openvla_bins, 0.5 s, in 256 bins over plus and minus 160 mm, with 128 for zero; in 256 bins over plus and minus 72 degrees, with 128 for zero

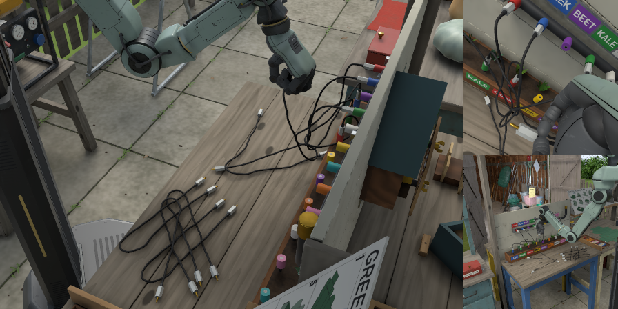R 131 -159 1231, -23 64 73, 82 53 -21, 0, tips 22 45 129, 25 63 131, 8 54 78, -13 50 69. Base. Camera 980, 0 -74 -68

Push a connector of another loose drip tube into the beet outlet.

166 123 116 128 185 167 1 129 130 126 129 126 126 128 128 127 128 129 127 128 128 128
